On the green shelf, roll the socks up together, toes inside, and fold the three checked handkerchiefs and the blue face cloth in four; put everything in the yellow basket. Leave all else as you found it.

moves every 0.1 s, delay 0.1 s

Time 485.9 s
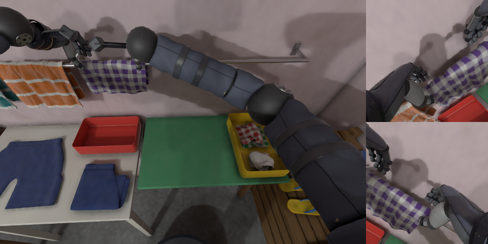C550 R463575384479590539488458590046t515516624i521577625m504577626r487577622l472579610e551563317 L417574382502596527496527404045t515483624i521423625m504423625r487422621l473420609e376534274 E500550

R498511504e501494501 L501512503
R498508503e499495501 L500509502
L500504501
hold
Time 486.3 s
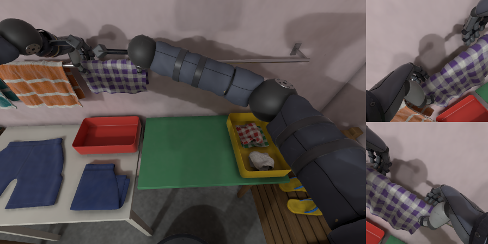C550 R462579386479590539488458590046t515516624i521577625m504577626r487577622l472579610e551561318 L417579383502596527496527404045t515483624i521423625m504423625r487422621l473420609e376536276 E500550

hold
R501500500
hold
R500500500
Rt500503500i500498500m500499500r500498500l500498500 Lt500498500i500501500r500503500l500503500
Rt501508499i500496499m500498499e500494501 Lt501493500i500503500m500502500
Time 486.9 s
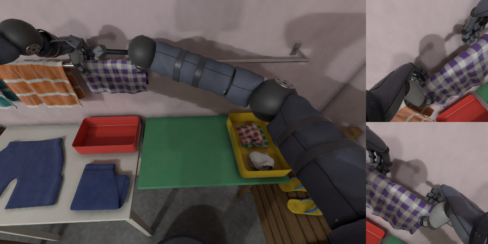C550 R462579386479590539488458590046t515516624i521577625m504577626r487577622l472579610e551561318 L417579383502596527496527404045t515483624i521423625m504423625r487422621l473420609e376536276 E500550

Rt500502500i500499500m500499500 Lt500498500i500501500m500501500
Rt500505500i500497500m500497500 Lt500495500i500503500m500502500
Ri500496500m500495500r500494500l500497500 Lt500496500i500504500m500505500r500505500l500504500
Rm500495500 Lt500496500
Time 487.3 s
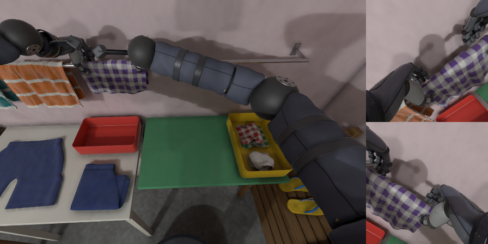C550 R462579386479590539488458590039t515521624i521575625m504576625r488576622l472578610e551559318 L417579383502596527496528404040t515479624i521425625m504424625r487425621l473423609e376536276 E500550

Rt500503500i500490500m500489500r500489500l500490500 Lt500496500i500511500m500511500r500511500l500511500
Rt500503500i500496500m500495500r500494500l500490500 L501500500t500496500i500504500m500505500r500505500l500504500
Rt500510500i500490500m500489500r500489500l501489499 Lt500489500i500511500m500511500r500511500l500510500
Rt500511500i500495500m500495500r500494500 L501500500500499501500t500489500i500505500m500505500r500505500l500506500
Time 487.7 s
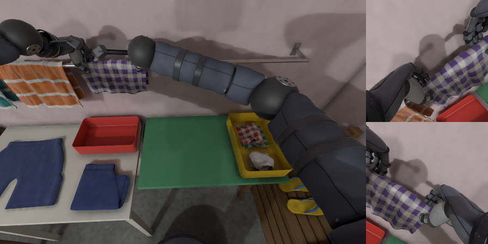C550 R462579386479590539488458590026t515525624i521566625m504566625r488565622l472569610e551559318 L418579383502596527496527404025t515474624i521434625m504434625r487434622l472432610e376536276 E500550

Rt500504500m500495500r500494500l500494500 Lt500496500i500505500m500505500r500505500
Rt500504500i500495500m500494500r500494499l500496500 L500500499500500500500t500496500i500507500m500506500r500505500l500506500
Rt500505500i500495500r500493499l500496500 L500500499t500495500r500505500l500506500
Ri500494500m500493500r500493499l500495500 Li500508499m500506499r500506500l500506500
